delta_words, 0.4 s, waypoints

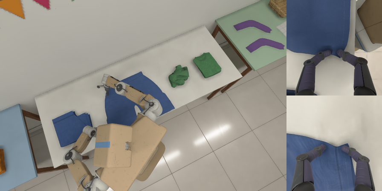R -381 1496 563, -25 97 -5, -19 0 98, 43, tips 0 -32 146, 0 28 145. L -318 1498 177, 23 97 11, 43 0 -90, 16, tips 0 16 144, 0 -16 144. Base. Camera 1512, -2 94 33, 100 2 0

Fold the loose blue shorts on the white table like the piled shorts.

R down 3 near 1 tipaway 0 close 14t500511497i500487498 L down 2 tipaway 0 open 11t500507502i500492502 B500500500
